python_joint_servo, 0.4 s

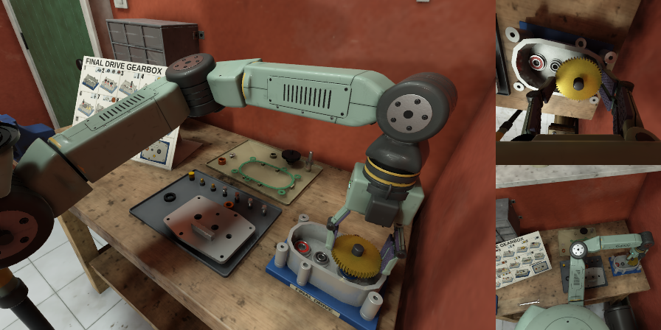R joints -24 108 84 92 72 95 -109, 711 -216 95, 0 0 -100, 64 -77 0, 75. Torso joints 615. Base. Camera 410 -372 432, 40 74 -54, 89 -46 4
arm.servo_j([-0.420, 1.884, 1.467, 1.597, 1.254, 1.659, -1.905])
arm.gripper.move(0.075)
torso.move(0.615)
base.move(0.000, 0.000, 0.000)

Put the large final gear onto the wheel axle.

arm.servo_j([-0.422, 1.873, 1.477, 1.608, 1.266, 1.646, -1.909])
arm.gripper.move(0.065)
